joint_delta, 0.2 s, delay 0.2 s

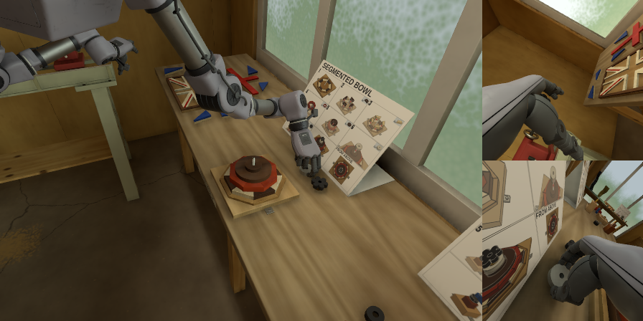R joints 18 10 46 -22 -85 127, 395 -471 796, 0 0 -100, -59 -81 0, 39, tips 15 19 124, 23 73 125, 5 73 125, -11 40 64, -27 38 57. L joints -26 18 129 143 51 -149, 398 338 1004, 37 52 -77, -87 -11 -48, 96, tips 15 12 123, 26 -105 124, 5 -106 125, -16 -106 122, -40 -102 103. Torso joints 613. Base. Camera -364 -681 1461, 65 41 -64, 53 -85 -1

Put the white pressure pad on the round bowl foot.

R418498697486420419484t501521496i499488498m500488497r500500496l500500497 L498502501500501502500
